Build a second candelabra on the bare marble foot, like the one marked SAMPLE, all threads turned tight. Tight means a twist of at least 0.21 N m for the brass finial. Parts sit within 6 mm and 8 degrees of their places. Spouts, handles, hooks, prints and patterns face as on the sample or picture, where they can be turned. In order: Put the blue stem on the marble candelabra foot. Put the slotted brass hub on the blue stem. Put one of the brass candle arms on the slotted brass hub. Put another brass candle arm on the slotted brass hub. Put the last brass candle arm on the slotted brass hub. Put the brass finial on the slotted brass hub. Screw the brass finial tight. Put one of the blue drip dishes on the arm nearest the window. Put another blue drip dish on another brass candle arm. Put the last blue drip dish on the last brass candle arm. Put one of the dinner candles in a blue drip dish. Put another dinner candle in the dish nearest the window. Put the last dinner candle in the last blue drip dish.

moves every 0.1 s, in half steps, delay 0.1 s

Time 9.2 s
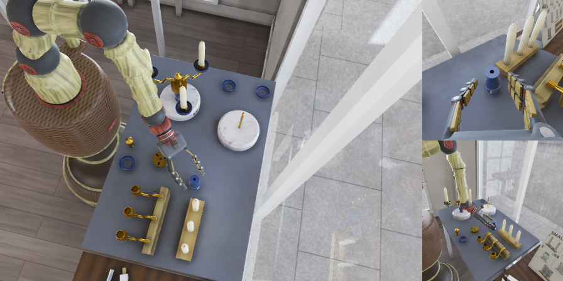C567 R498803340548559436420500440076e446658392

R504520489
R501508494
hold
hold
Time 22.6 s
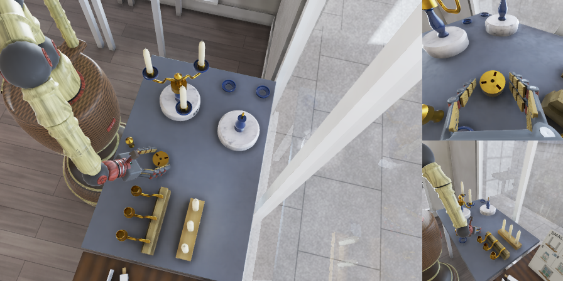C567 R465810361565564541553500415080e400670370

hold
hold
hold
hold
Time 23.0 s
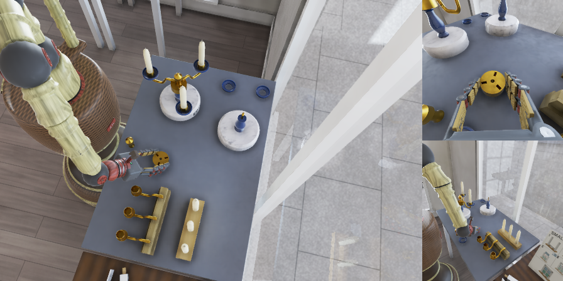C567 R465810361565564541553500415062e400670370

hold
hold
hold
R500480502
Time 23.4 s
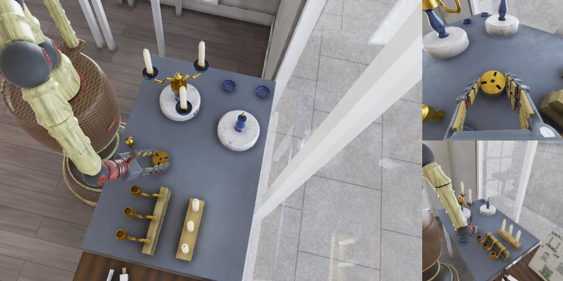C567 R465810361565564541553500415062e400670370

R504460503
R519434508498502500500
R536416515
R555408523500502500500
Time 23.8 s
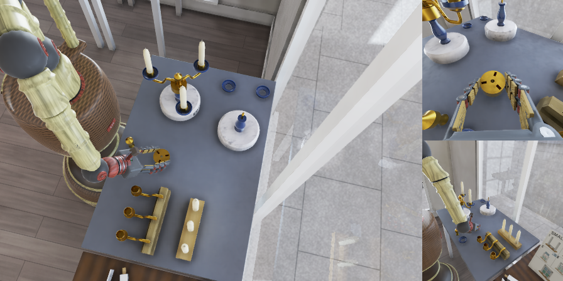C567 R468802362565565540552500415062e399665374

R568408526500502500500e505454556
R576416529
R580418530500502498500
R581422532
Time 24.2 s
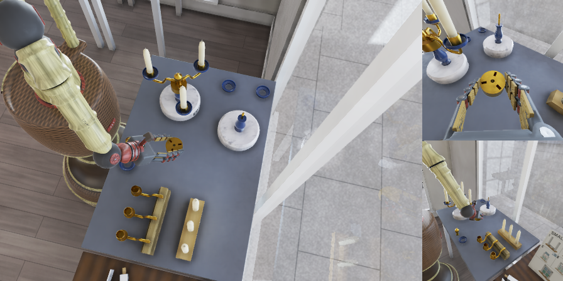C567 R482785367565566538551500414062e399654386

R583426533500502498500
R585430535
R587432535500502498500
R589434536
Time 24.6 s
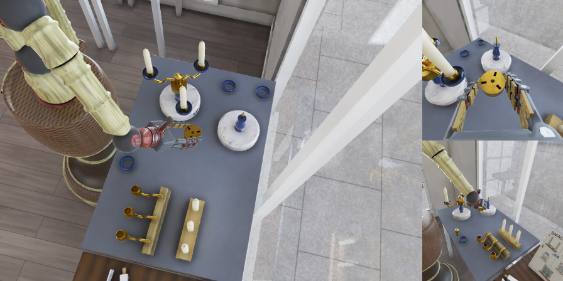C567 R499771374565566537550500413062e402647393

R590438538500504498500
R592442539
R592446540501504496500
R594450541503504496500
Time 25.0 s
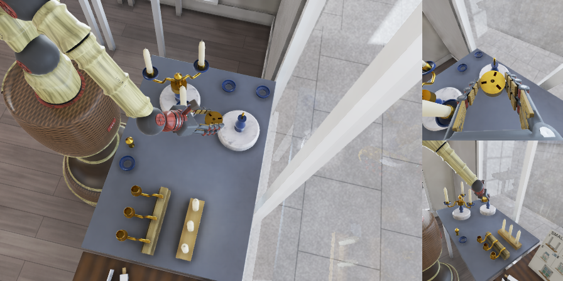C567 R518760382566566536548500412062e406644398

R595456543503504496500
R595466543501504496500
R593478545501504496500
R582494541500506498500
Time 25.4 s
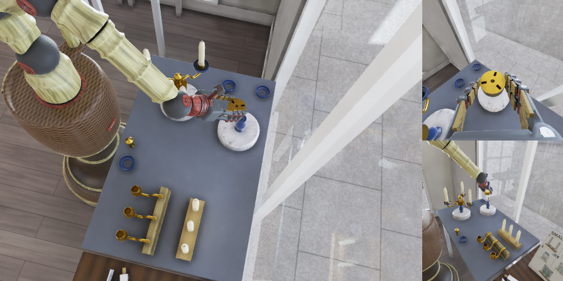C567 R538753391568565535546500411062e414643400

R565506533500506498500
R541514520
R520514510
R506510501502502498500
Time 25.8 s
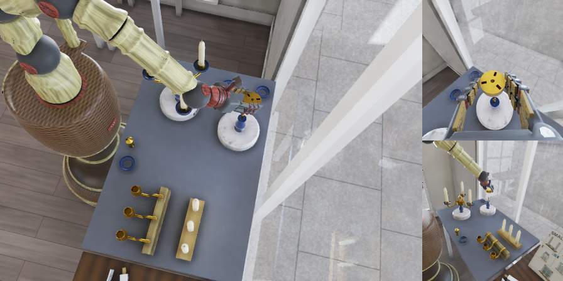C567 R550756398569565533543500410062e422646402

hold
hold
hold
hold
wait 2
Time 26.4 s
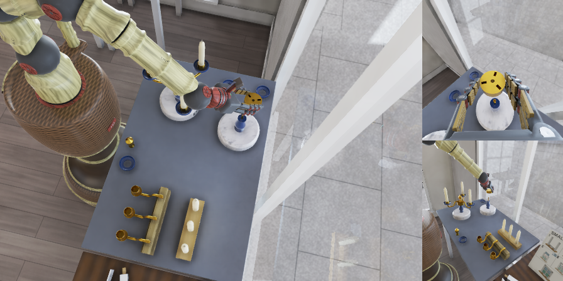C567 R551757398569564533543500410062e424648402

R495494495
hold
hold
hold
hold
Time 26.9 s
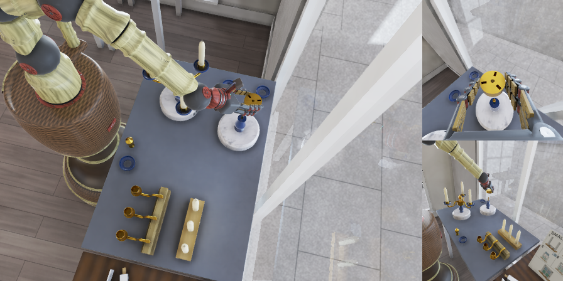C567 R551757398569564533543500410062e424648402

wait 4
R485502493
R474512487
R465524481
R467532481
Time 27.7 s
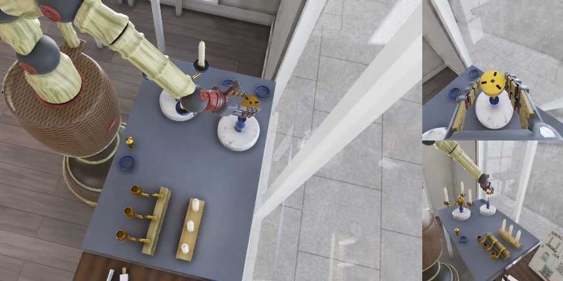C567 R548759396569564533543500410062e423648401

R476534487
R487528493
R494516499
R496510501
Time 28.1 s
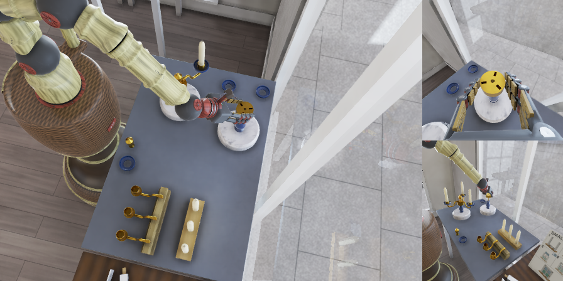C567 R544766394569564533543500410062e423651400

R496504499
R496504499
hold
hold
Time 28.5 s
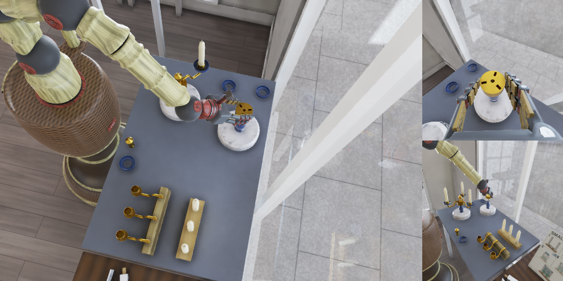C567 R544769394569564533543500410062e423653399

hold
hold
R496508497
R498522498
R498534500
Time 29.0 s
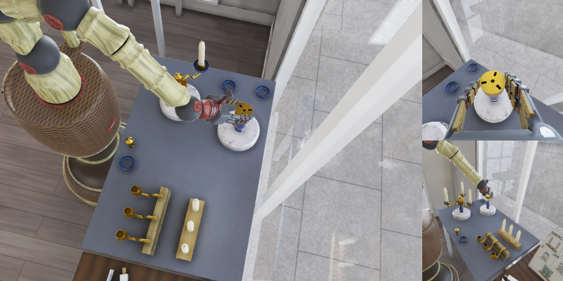C567 R544769394569564533543500410062e424653399

R498532500
R496524499
R496518499500500500517
hold
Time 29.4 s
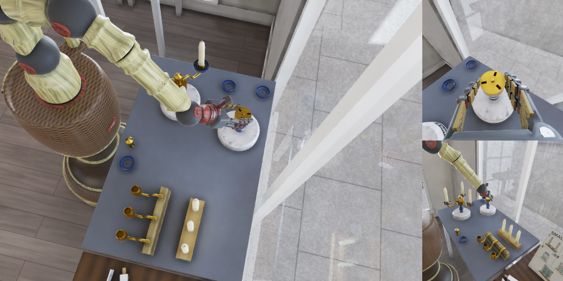C567 R544777394569564533543500410062e426658398

R496500499
hold
hold
hold
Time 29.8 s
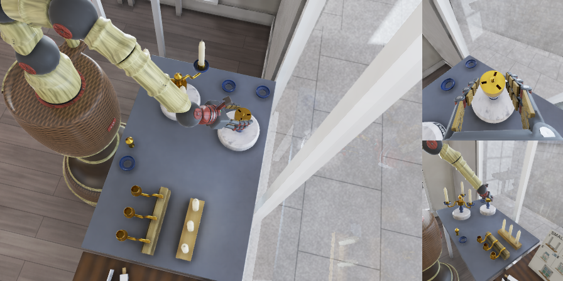C567 R544778394569564533543500410072e427659398

hold
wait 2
R489480496
R480464490500502500500
R469444484500508500500
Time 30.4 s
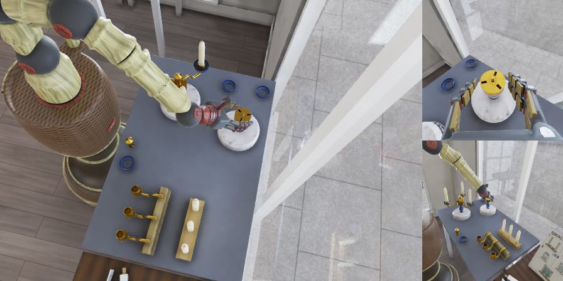C567 R544778394569565533543501410079e426658398

R461438480500516500500
R453436470500526500500
R444442463500534500500
R437450455500538502500
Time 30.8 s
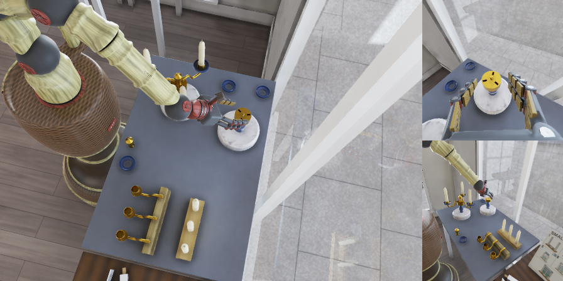C567 R537766390572564525533500406079e416649402

R434456450500540502500
R433464448500540502500
R431470446498540502485
R427476445498540502500
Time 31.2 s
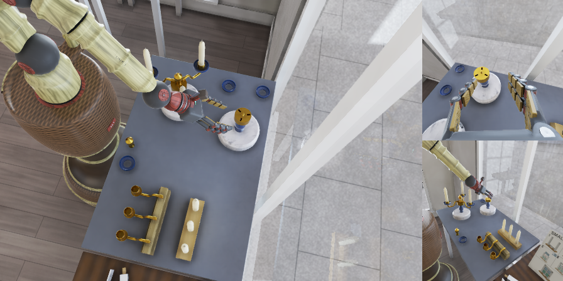C567 R524758380576565505506500400079e399643408

R423482444500542502500
R422488442500542502500
R422492440500540502500
R420496439498540502500
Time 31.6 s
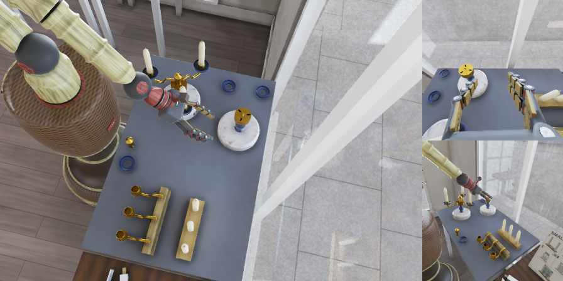C567 R509754369574565483478500402073e383643415

R418500439498542502500
R416504439500542502500
R416508439500542502500e457532522
R415514436499542504500
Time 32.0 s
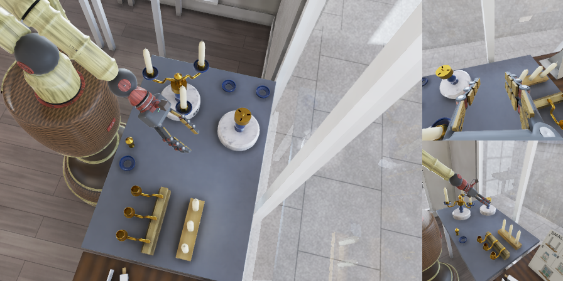C567 R494754358566565463452499412064e370650421

R415520436500542502500
R415522436500542502500e488514510
R411528436500542502500e502504502
R413532434498540500500e511500496
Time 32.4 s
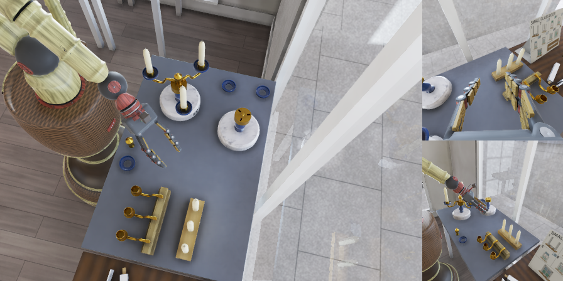C567 R477758345552566447430498429064e364655425

R411542434498542500500e518504491
R413546436498542500500e529504485
R415550436498542500500e541504477
R419558435498542498500e554502464
